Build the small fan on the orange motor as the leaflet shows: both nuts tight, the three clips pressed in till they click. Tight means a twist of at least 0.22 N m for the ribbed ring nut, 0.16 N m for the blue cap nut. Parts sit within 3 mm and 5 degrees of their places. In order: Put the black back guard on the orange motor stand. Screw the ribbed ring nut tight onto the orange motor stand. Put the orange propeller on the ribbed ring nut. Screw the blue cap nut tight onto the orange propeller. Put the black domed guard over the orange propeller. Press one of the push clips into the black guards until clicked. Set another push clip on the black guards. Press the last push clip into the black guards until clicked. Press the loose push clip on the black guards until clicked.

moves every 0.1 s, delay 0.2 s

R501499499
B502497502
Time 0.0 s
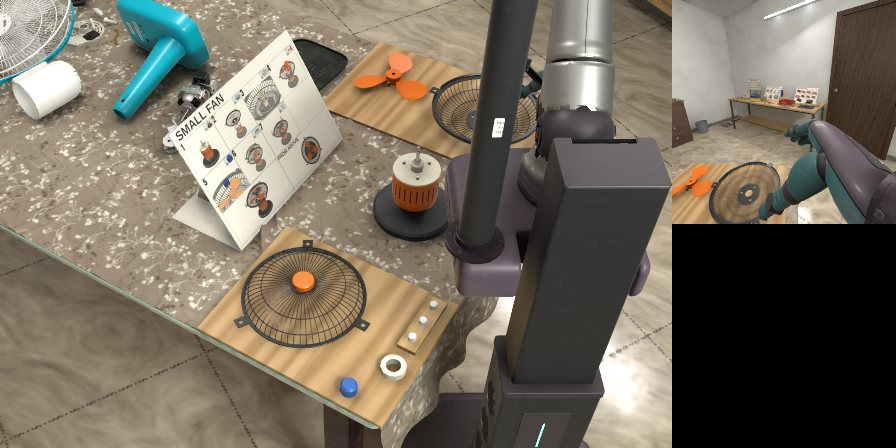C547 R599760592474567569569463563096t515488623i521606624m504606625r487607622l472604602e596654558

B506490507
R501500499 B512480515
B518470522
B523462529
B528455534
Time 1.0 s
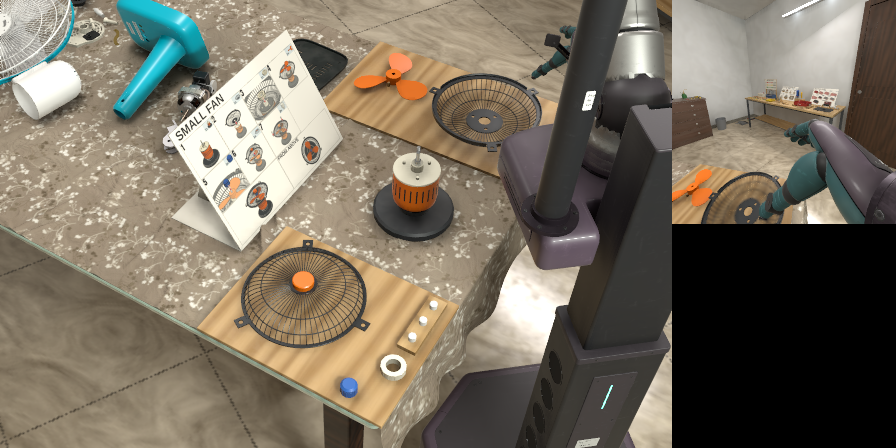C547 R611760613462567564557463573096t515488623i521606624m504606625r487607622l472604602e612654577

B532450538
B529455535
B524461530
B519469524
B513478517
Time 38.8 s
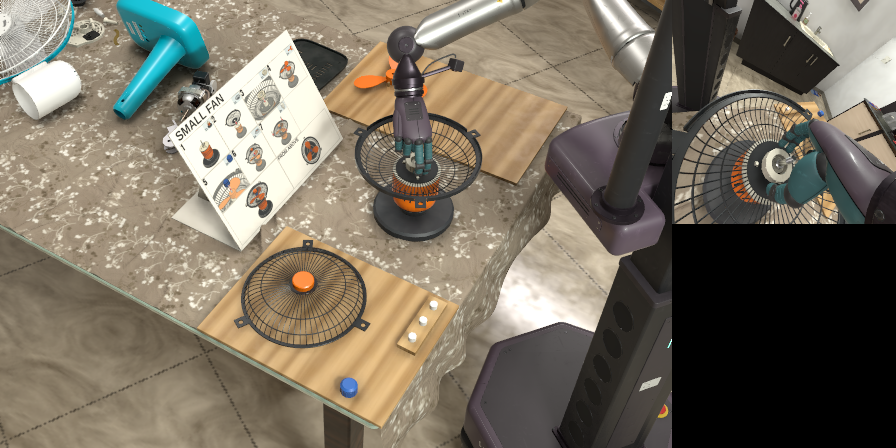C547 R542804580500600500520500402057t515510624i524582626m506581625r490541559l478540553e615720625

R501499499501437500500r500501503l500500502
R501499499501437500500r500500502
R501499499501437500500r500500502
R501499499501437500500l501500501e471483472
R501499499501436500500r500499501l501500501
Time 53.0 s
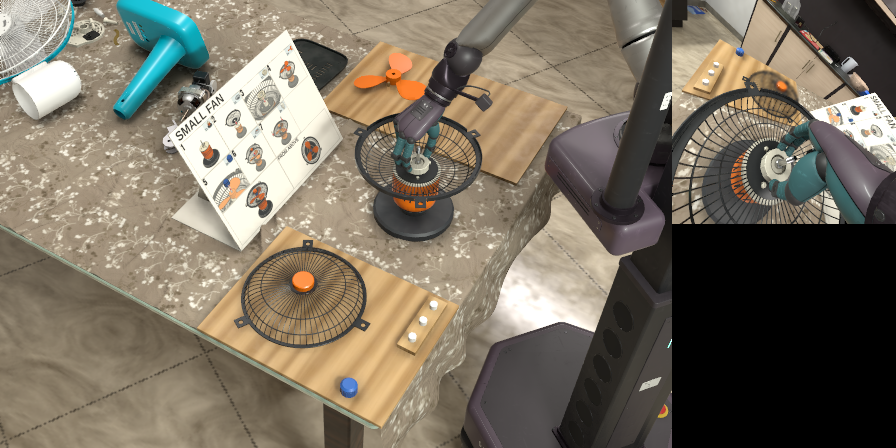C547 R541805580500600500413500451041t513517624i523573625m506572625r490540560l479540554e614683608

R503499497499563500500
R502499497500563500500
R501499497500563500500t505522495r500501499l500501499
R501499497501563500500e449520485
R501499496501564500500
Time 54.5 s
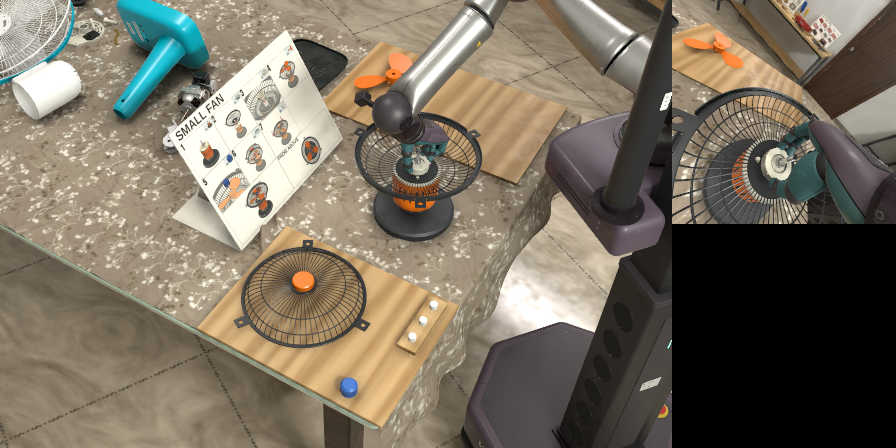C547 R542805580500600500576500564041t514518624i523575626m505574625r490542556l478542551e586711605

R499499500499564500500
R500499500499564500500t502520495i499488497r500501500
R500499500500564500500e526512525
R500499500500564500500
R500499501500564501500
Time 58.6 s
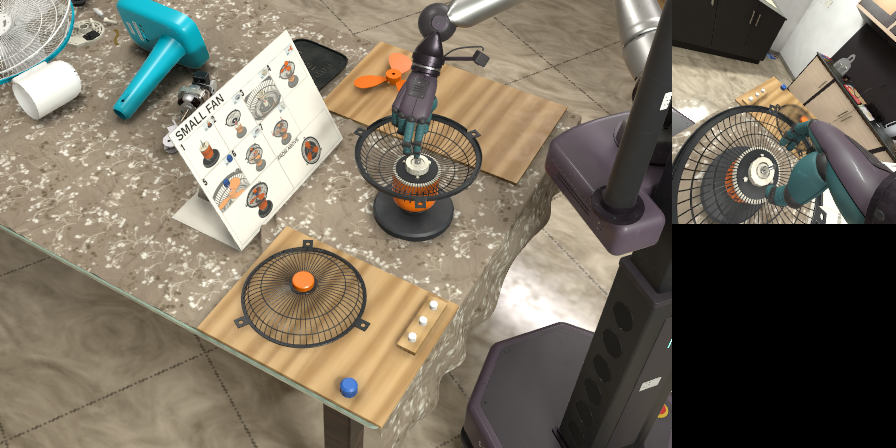C547 R542790580500600500461500408062t515508624i524585625m507584625r490540565l479540559e630708626

R501497499
hold
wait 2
Rt500498501i499503501m499496498
Rt500492501i497510501m498481489
Rt500485500i495516500m499463469
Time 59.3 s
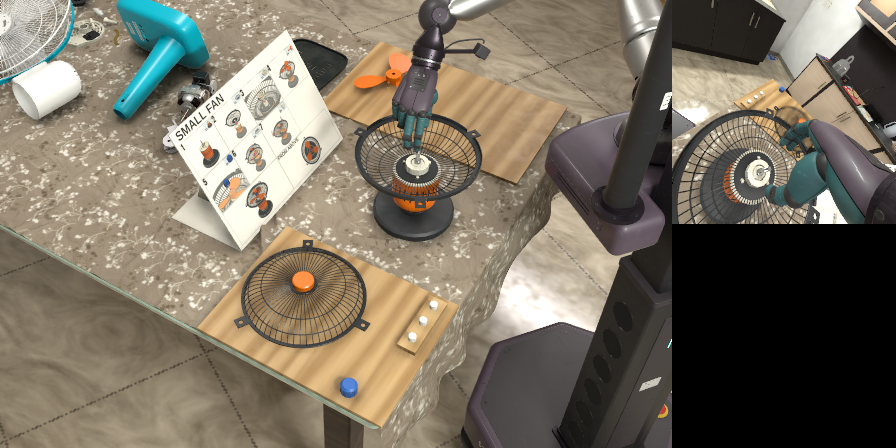C547 R542786580500600500461500408061t515508624i524585625m507584625r490540566l479539560e630706625

Rt500483498i494515498m500466461
Rt500488498i494510498m502481463
hold
hold
Rt500499500m500500497
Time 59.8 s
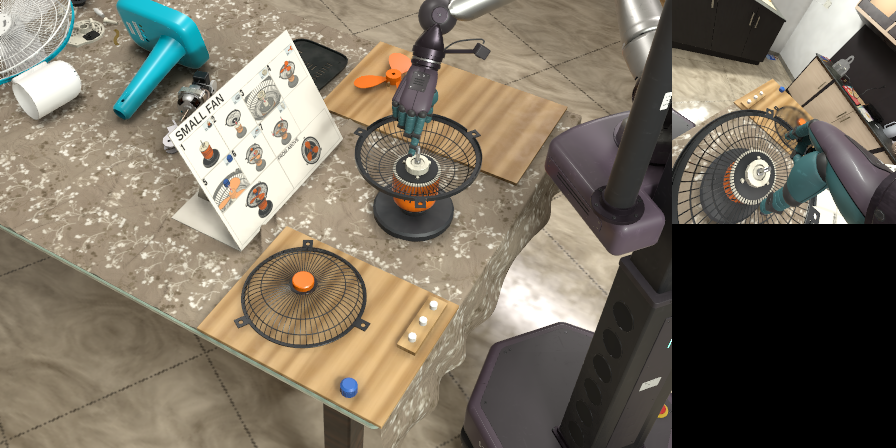C547 R542787580500600500461500408069t515490624i517603625m506544584r490540566l479539560e630706625

hold
Rt500501500i500498501
R502499500500495500500t500513501i500481502
R502499500500488500500t500514502i500482502
R501499500500475500500t500513501i500487500
R501500499500461500500i500491500
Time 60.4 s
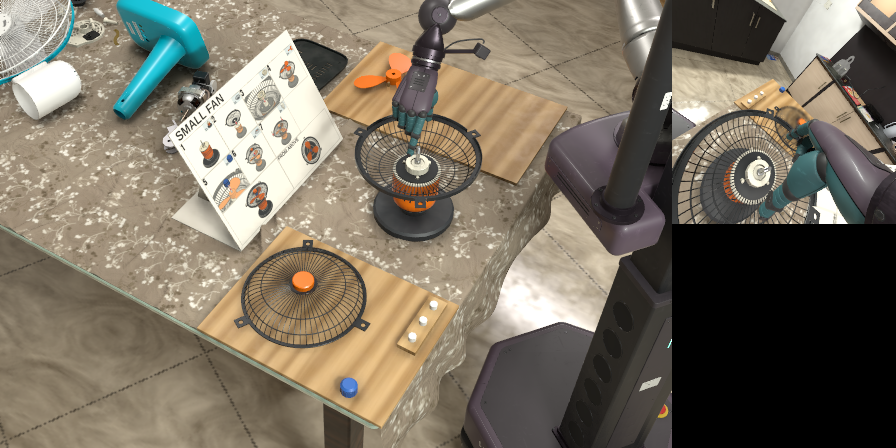C547 R542787580500600500461500408071t515488623i515604624m506543574r490540566l479539560e630706625

R501500499500451500500t500504498i500495500
R501500499500446500500t500509499i500495500
R501499499501445500500t500504500i500496500
R501499499501445500500t500510500i501488499m500500498r500500498l500500498
R501499499501449500500t500503500i500497500m500501500r500500501l500501500
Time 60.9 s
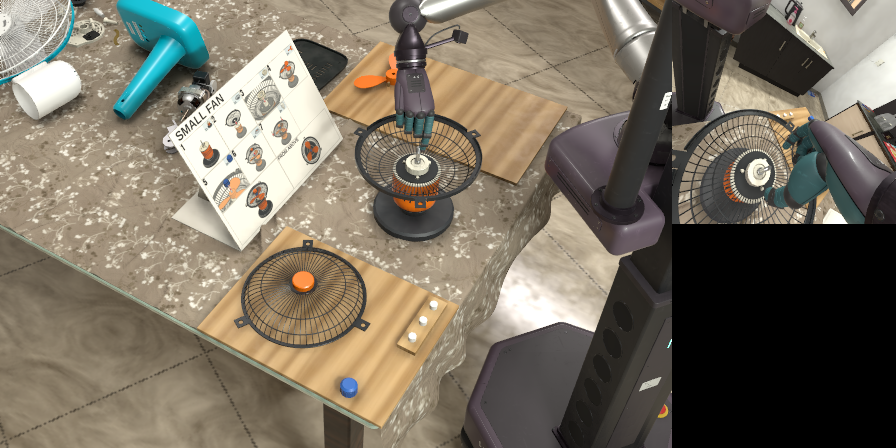C547 R542787580499600499520500402041t515507624i515582625m506543574r490540566l479539560e617714624

R501499500501455500500t500510499i500494499m500500499r500500499l500500499
R502499506503465502500t500499500i500507500m500500501r500500501l500500501
R503498517507475507500i500506500
R504498527510483512500
R504498532511486514500
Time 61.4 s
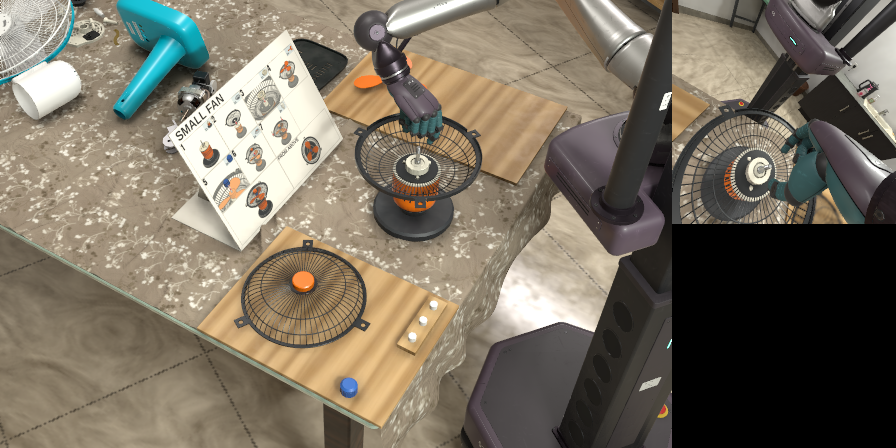C547 R541787580498600500581501441028t515517624i515575625m506544573r490540565l479539559e600716617

R504498533512487514500e520486507
R503498534513487513500e521487507
R503499536514487512500
R503499537514486510500
R504499539514485509500
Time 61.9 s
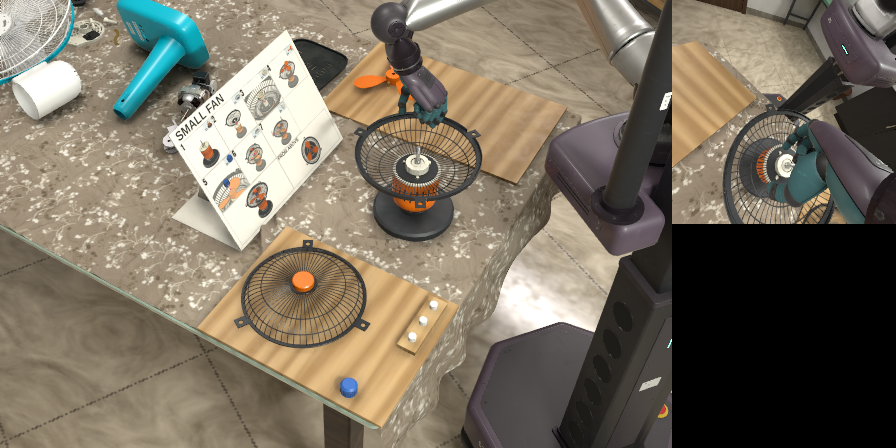C547 R542786595478596514590526465035t515513624i515581625m506543574r490540566l479539560e608709619

R503499541515485507500
R503499543516485506500
R503499544516485504500
R503499546516485502500
R502499548516485500500
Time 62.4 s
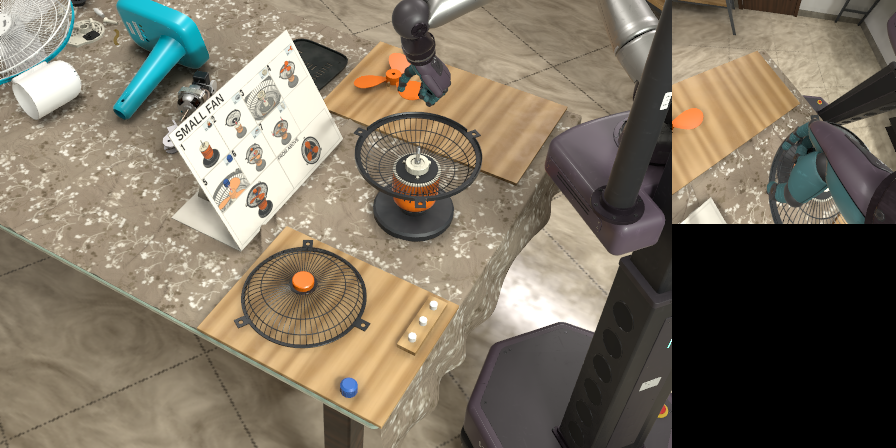C547 R543786613461588528591542494035t515513624i515581625m506543574r490540566l479539560e617703621

R501500549516485498500e506498501
R501502550516485496500
R502505552516486494500
R502510553516485493500
R502517553515485493500
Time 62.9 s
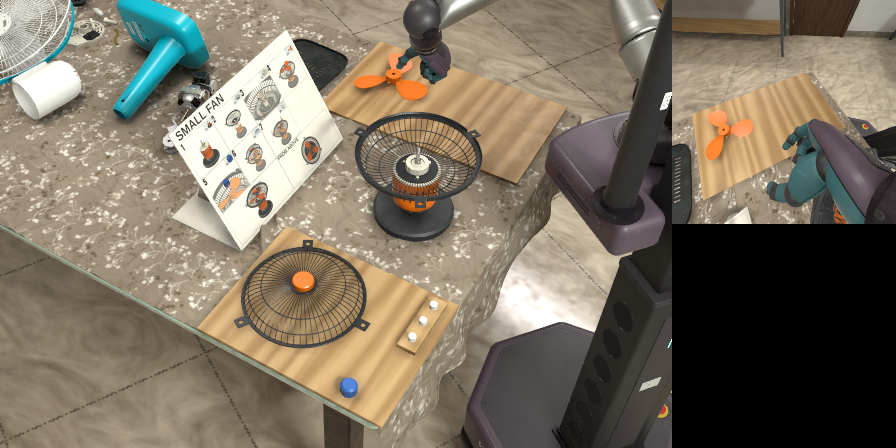C547 R543786636454580539589538526035t515513624i515581625m506543574r490540566l479539560e621700621

R502524553514484493500
R502531552513485494500
R502536551512485494500
R502542548510486494500e496532509
R502545544508487495500e496536509
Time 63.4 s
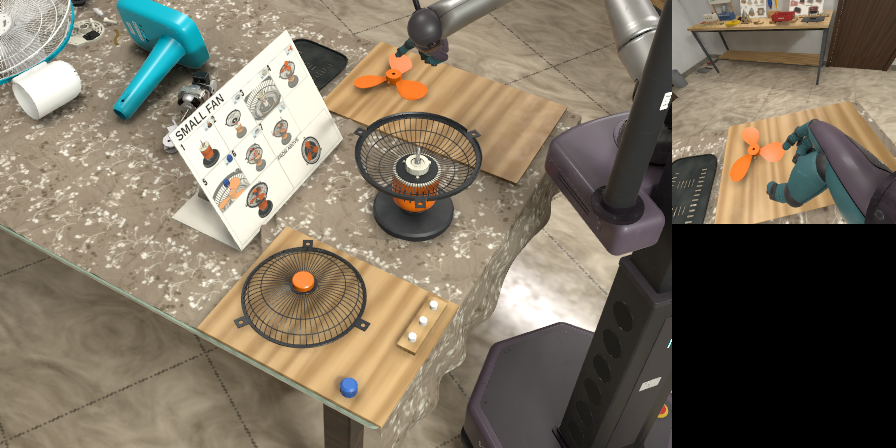C547 R544794660453576545582520553035t515513624i515581625m506543574r490540566l479539560e620704622

R502549541507488496500e494540508
R502551538507488496500e494541506
R502548532505489497500
R502540526504491497500
R501528518503494499500
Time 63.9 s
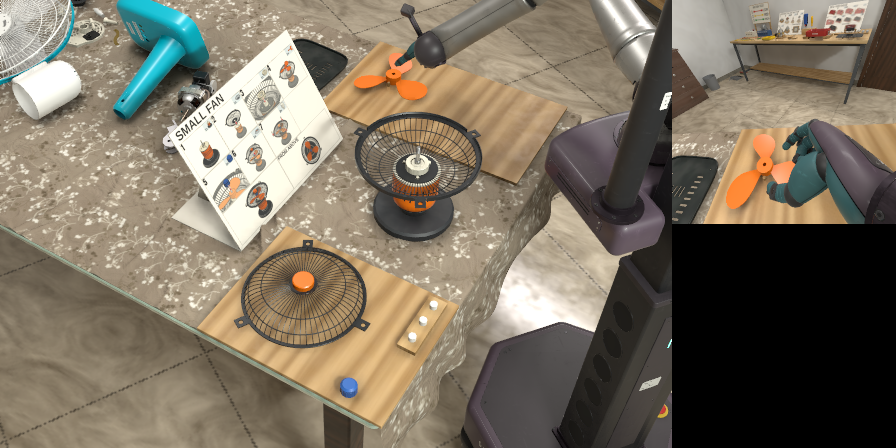C547 R545815681450575544571505571035t515513624i515581625m506543574r490540566l479539560e618720626

R501517510
R501508504501499500500
hold
hold
hold
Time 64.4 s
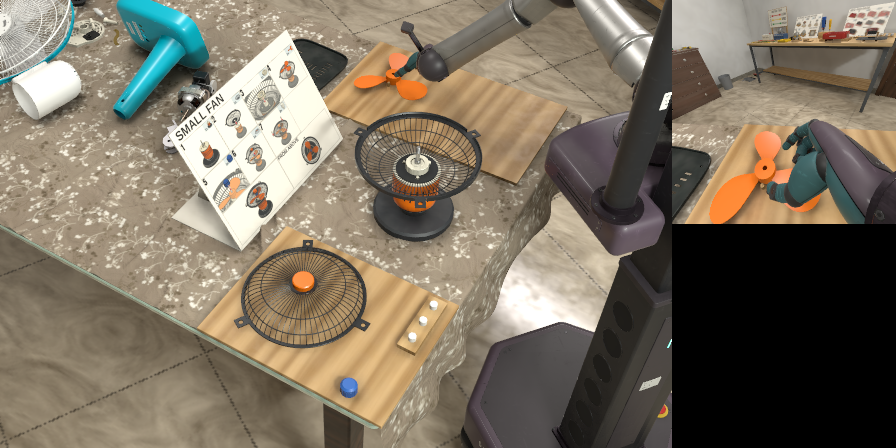C547 R545827689448574543564500577035t515513624i515581625m506543574r490540566l479539560e617730626

R497506503
R492512507
R487519511
R486520512
R488518510
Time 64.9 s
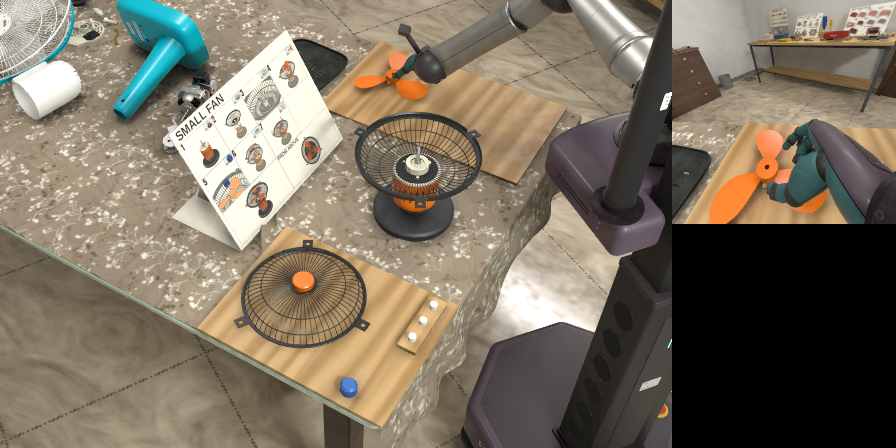C547 R544829690448574543564500577035t515513624i515581625m506543574r490540566l479539560e615732626

R491513507
R495508504
R497503502
R500501501
hold
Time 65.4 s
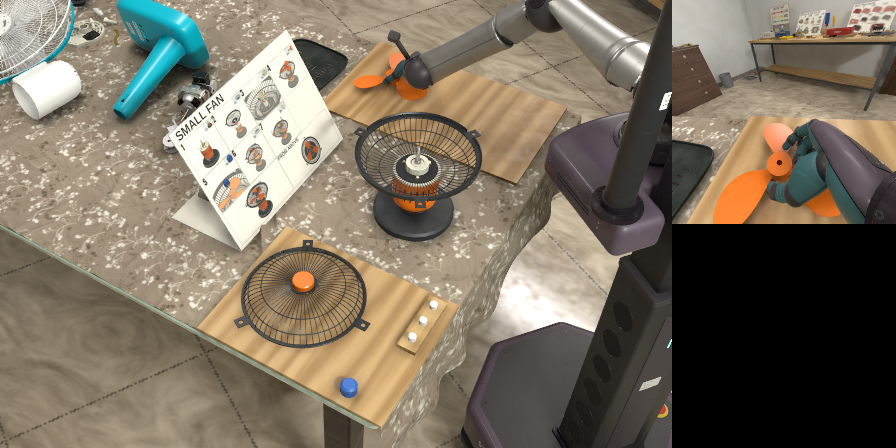C547 R538837694449574543564500577035t515513624i515581625m506543574r490540566l479539560e609742623

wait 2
Rt500506500i500495500
R501499499500499500500
Rt500506500i500495500
Rt500504500i500496500
Rt500504500i500496500
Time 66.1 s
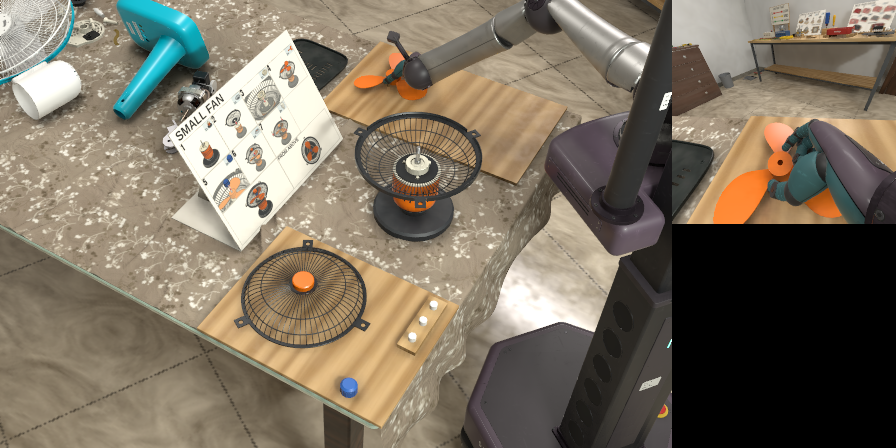C547 R538837695448574543564500577029t515517624i515577625m506543574r490540566l479539560e609743623

Ri500496500
Rt499504500i499496500
R501498500t499504500i500496500
R501495499t499505500i500501500
R501491499t500504499i501496499
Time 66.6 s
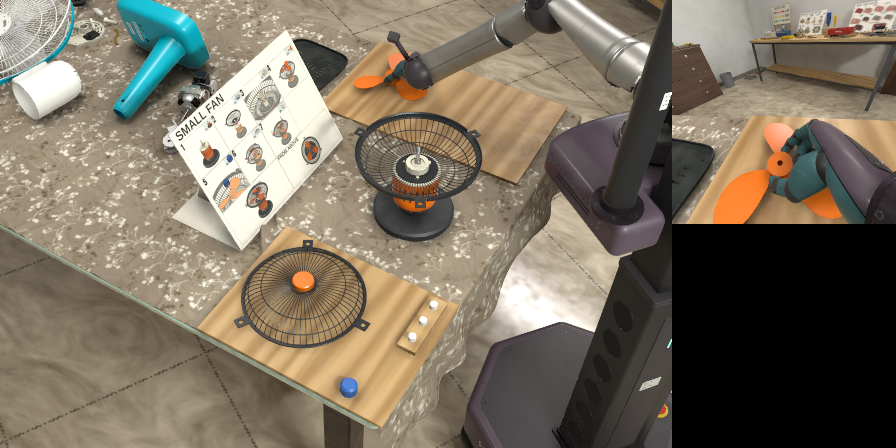C547 R538837695448574542563500577022t516521625i515572625m506543574r490540566l479539560e609742623

R502483500t500509498i501489498m500500498r500500498l500500498
R502478500500501500500t501507498m500500497r500500497l501500497
R501477499i501492499m500500497
R501481499m500500497r500500497l501501497
R500487499m500500497r500500497
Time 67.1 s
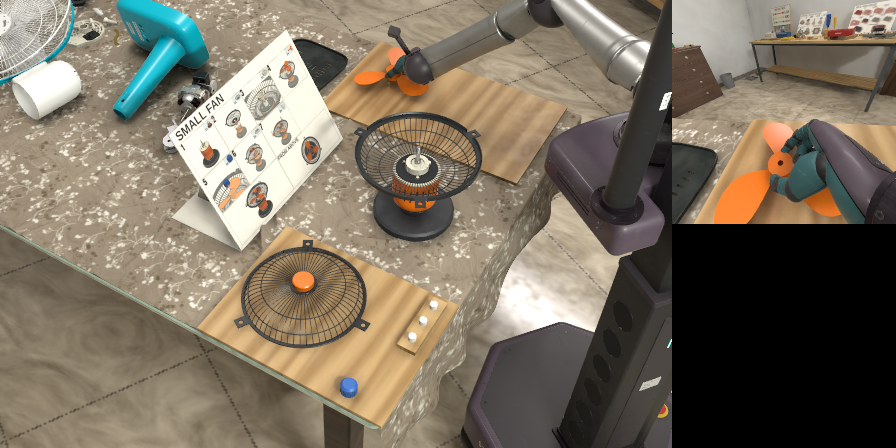C547 R538833695448574542563500577019t515523624i515570625m506543572r490540564l479539558e610738624

R501492500m500500497l500500498
Rm500500497r500500497l500500498
hold
Rm500500497r500501498l500501498
hold
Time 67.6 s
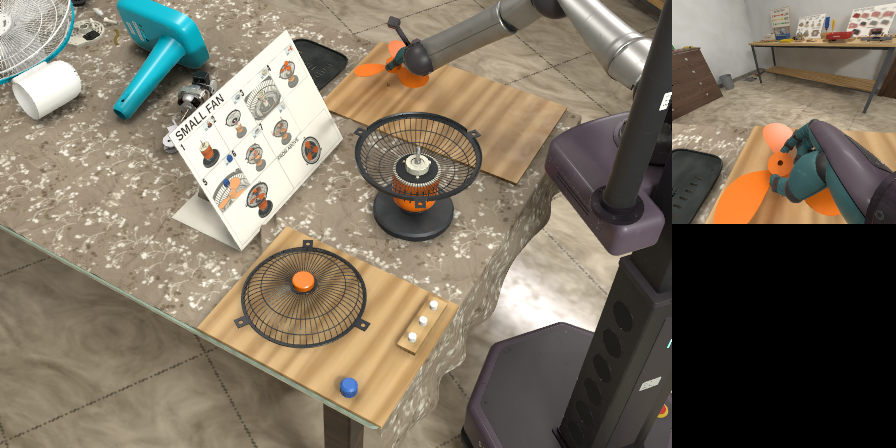C547 R538827695449575543564500577019t515523624i516571625m506544567r490540560l479540554e611734624

hold
R505490489500496500500t502507499m500501499r500501499l500501499
R508480478500491500500
R513469467500486500500e528459508
R515463459500483500500t501508499i500492498r499501499e534453506
R516460454500481500500t501510498i501490498m500500499e537451503
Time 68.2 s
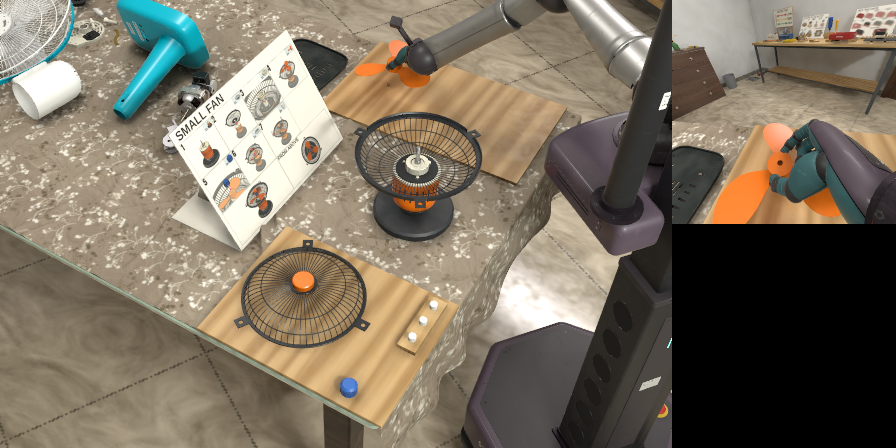C547 R539825692447575540560500580020t516523624i516570625m506544564r490541557l478541552e614730625

R516458452500481500500t501512497i501488497r500501499
R516458452500481500500t501514497i502487497r500501499l500500499
R516458452499480500500t501515496i502485496
R515460450499480500500t501517496i502483495
R514462449499480500500m500501500
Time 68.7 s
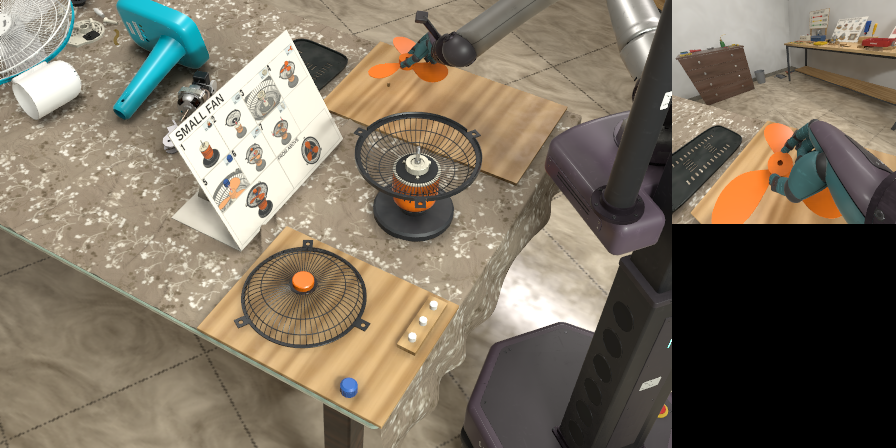C547 R544807671438575525537499593019t516523624i515570625m506544563r490543556l478542551e629708626

R512465446500479500500i502484496e532465485
R509468445500479500500e531470485
R507474442500479500500
R504478440500479500500
R501483438500479500500
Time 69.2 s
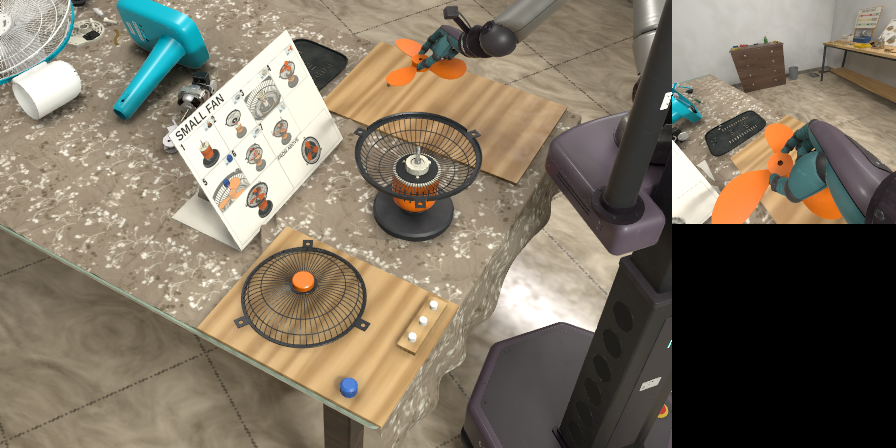C547 R549792650434575506509500600019t516523624i514570625m506545563r490543556l478542551e643689619

R498487437500479500500
R496493437499479500500
R494496437499480500500
R493498436499480501500
R492499436500480501500t500511498i502489498e491507506
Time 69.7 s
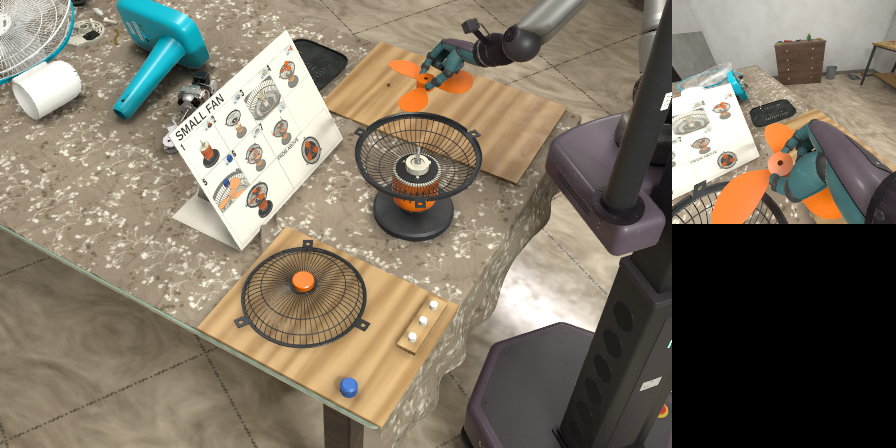C547 R549784619436575484475500597019t516523624i514570625m506545563r490543556l478542551e649682614

R492500436500480500500t500509498i502490498e486508505
R492501439500481500500t499506499i501493499
R494505450500485500500t500507499
R496508465500490500500l501500501
R498508481500495500500
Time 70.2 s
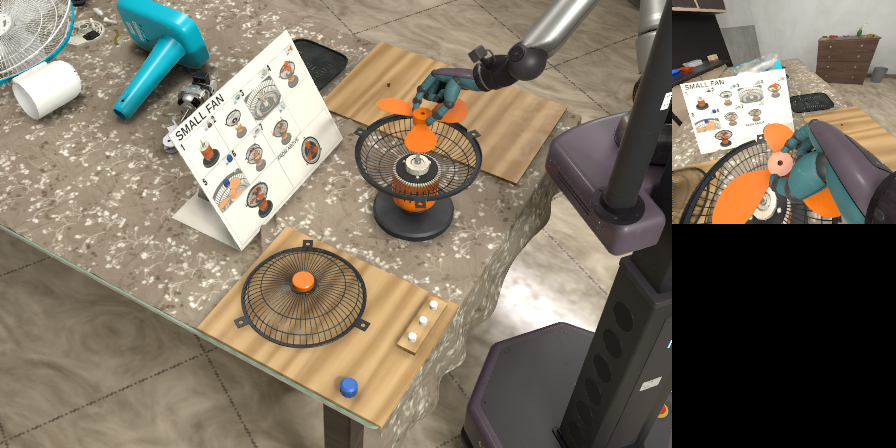C547 R545784593443575466449500586020t516523624i515570625m506545563r490543556l478542551e644684615

R500506492
hold
hold
hold
hold
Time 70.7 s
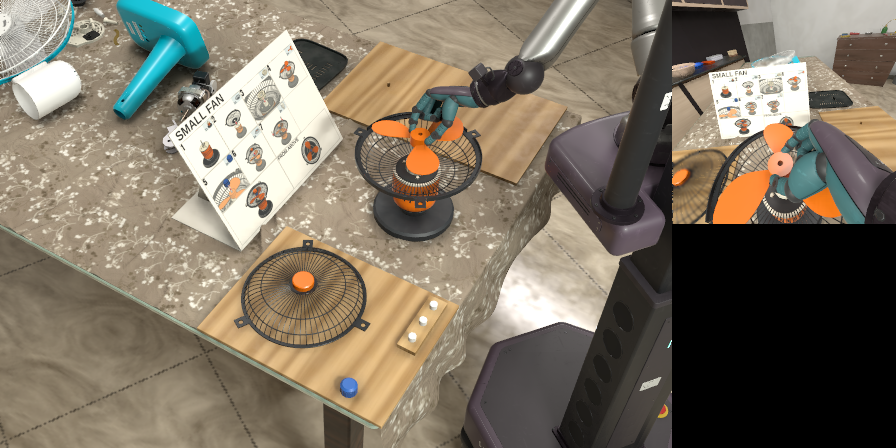C547 R543787581448575460439500579020t515523624i515570625m506545563r490543556l478542551e638688618

hold
R501501500500499500500
R500504499
R500507499
R501509499
R501511499501500500500
R501513499
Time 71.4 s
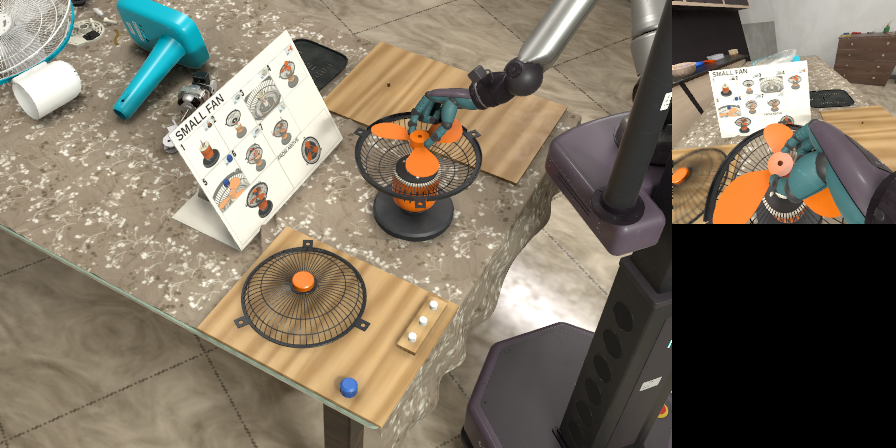C547 R543789581448575459438500579020t515523624i515570625m506545563r490543556l478542551e638690619

R501516499
R502519500
R501517500
R501514500
R501508499
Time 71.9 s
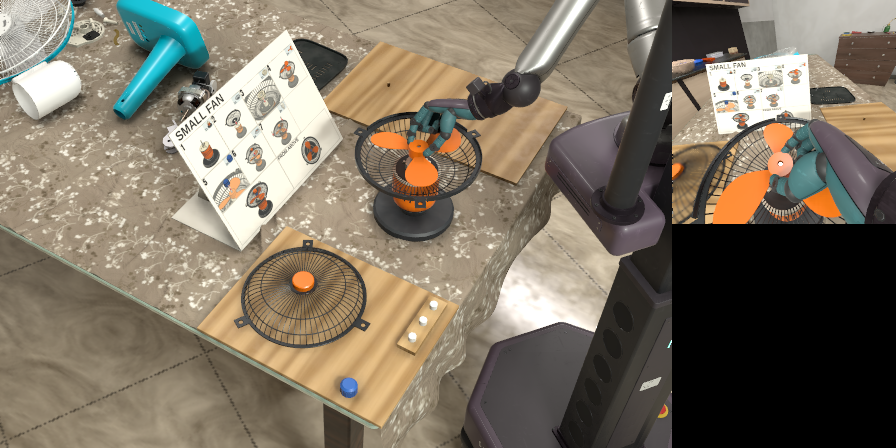C547 R543796581449576460438500579020t515523624i515570625m506545563r490543556l478542551e636697622

R502505499
hold
hold
hold
R501499499t501505499i501494499
Rt500502500i500498500
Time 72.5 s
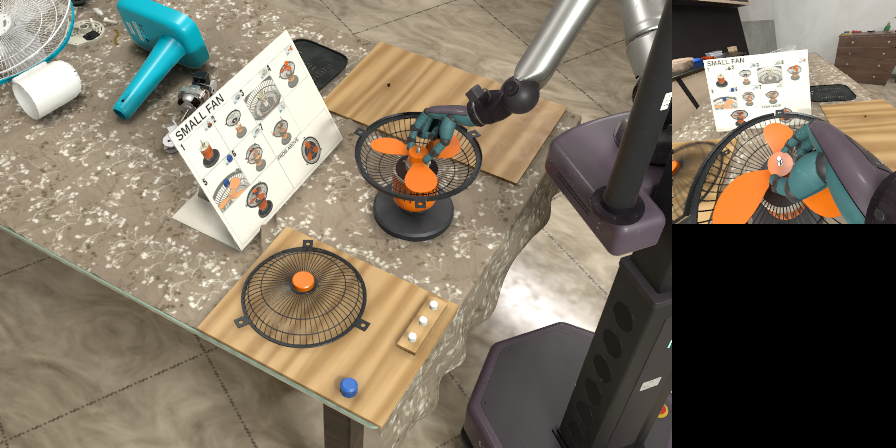C547 R543799581448576460438500579021t516522624i515570625m506545563r490543556l478542551e635702624

Rt500499500i500501500
Rt500497500i500503500
R501499499t500495500i500505500
R501498500t500490500i500510500m500499505r500498503l500499502
R502493501t499493500i500508500m500498507r500497504l501498505
R505487503i500504500m500498508r500498506l500499504
R509478505m500500506l500499502
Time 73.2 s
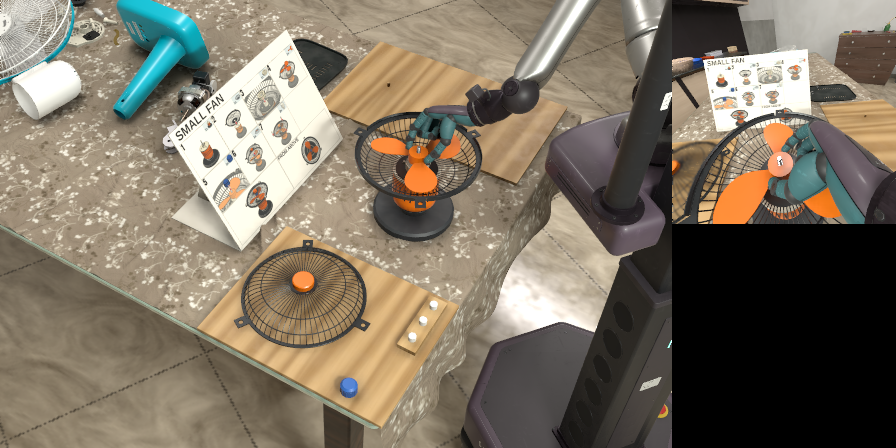C547 R543799581448576460438500579027t516518624i515575626m506545563r490543556l478542551e634701624

R512470508m500500504l500500502
R512467509r500500502
R512469508r500500502
R508480505r500500502l500500502
R504490502r500500502
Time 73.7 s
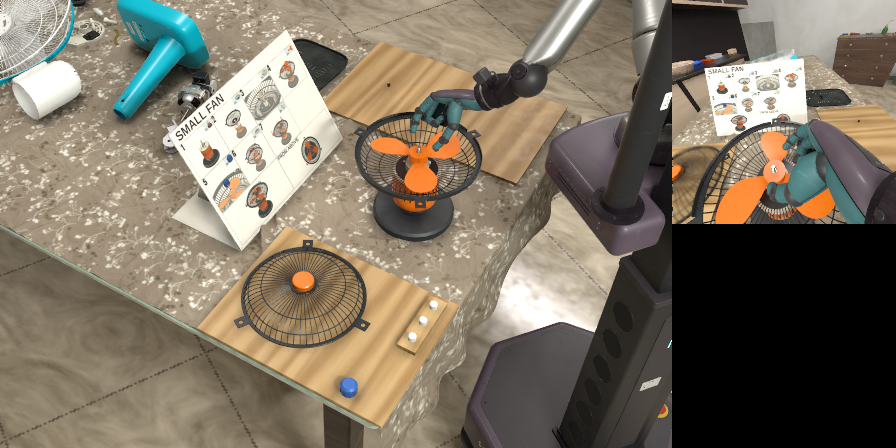C547 R546789583448576460438500579035t515512624i515581626m506543574r490540563l478540557e642690619

hold
hold
Rl501499501
hold
Rt500498501i501504501m500500505
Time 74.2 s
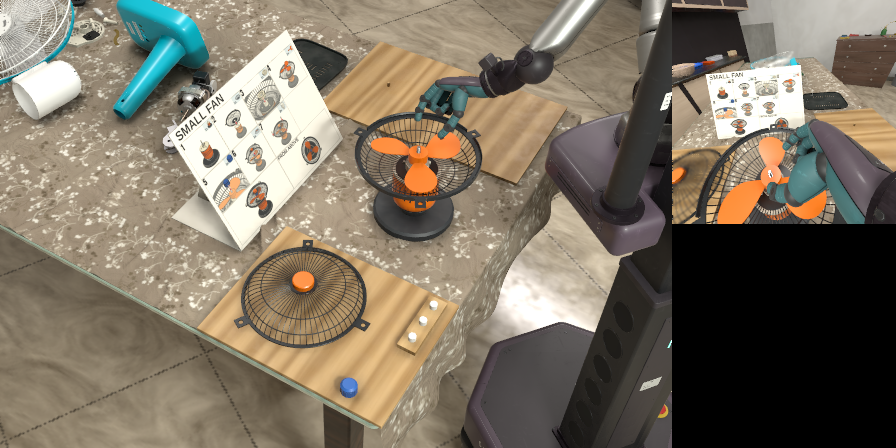C547 R548784585448576460438500579035t515512624i515581626m506543574r490540566l479539559e646684615

Rt500490501i503512501m499502521
Rt500482500i505518500m498522542
Rt500480498i506516499m499555544
Rt500485498i506512498m501553528
Ri504507498m502540508
Rm501517500
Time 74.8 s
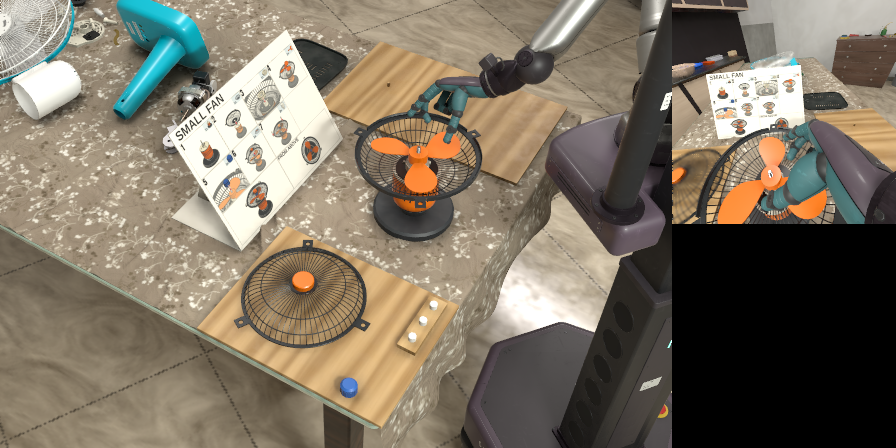C547 R548784585448576460438500579083t515492624i521601626m504579624r490540566l479539560e646684615

hold
R501499497500499500500t500505501i500494500m500494499
R498495488503496500500t500512502i500488501m500489500
R493490477507493501500t500515501i500488500m500489500
R488485463511489502500t500513500i500489500m500488500e471484486
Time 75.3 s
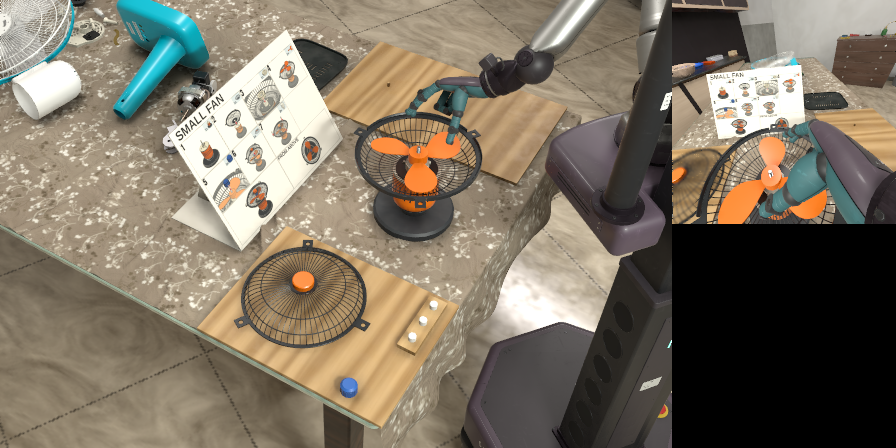C547 R548784585449576460438500579096t515489623i523603625m506604626r490540566l479539560e646684615

R485483454514485502500t500510500i500489500m500488500e464480480
R484483448515483501500t500512500i500488500m500488500e460477474
R483483447515482501500t500502500i500499500m500496500
R483485447514482501500t500506500i500499500m500499500r500500499l500500499
R484486447514482501500t500502500i500496500m500495500r500500501l500501500
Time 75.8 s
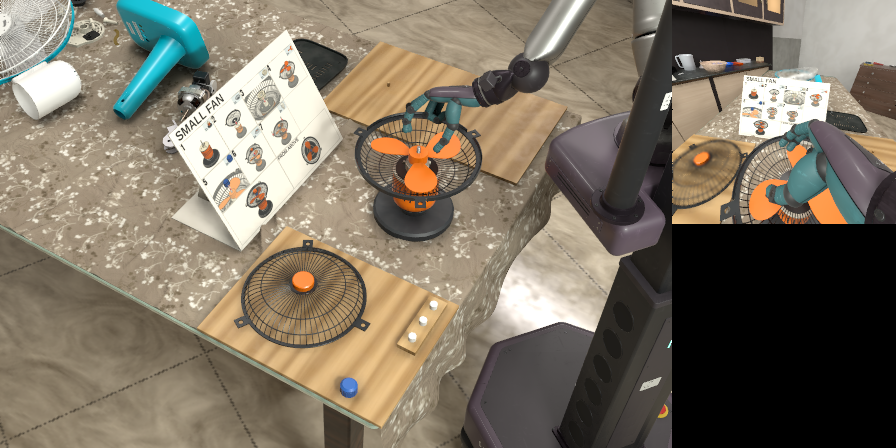C547 R541778567455582465424485563056t515511625i523581626m506582626r490540566l479539560e633677609

R484488448514482501500t500503500i500495500m500495500r500500501l500501500
R484489447513481500500t500504500i500496500m500495500l500500501
R484491447513481500500t500506499m500498499r500500499l500499500
R483493447512481500500t500503500m500499500
R484495447512481499500t500504499i500496499m500497499l500500499
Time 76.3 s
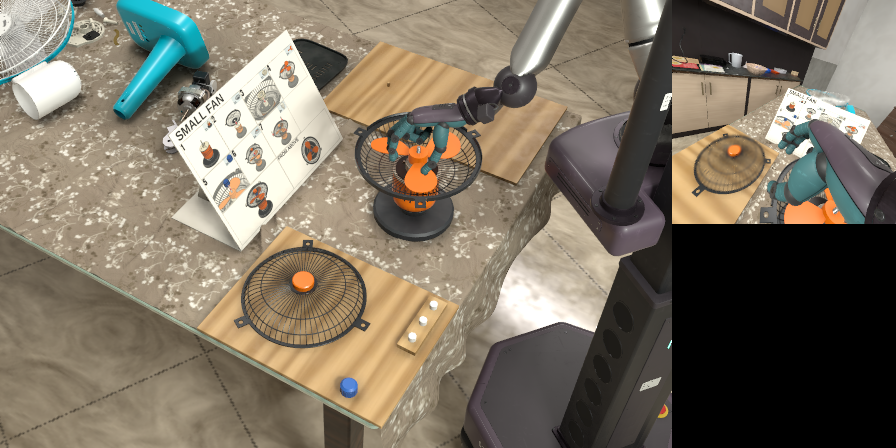C547 R533773544465589472409475534048t515515625i523578626m506577626r490540567l479539560e617667593

R484496448512480499500t500499500i500499500m501500500l501500500
R484498448511480498500m500501500r500500501
R483502448511480498500
R483506447510479498500
R483511447510479498500
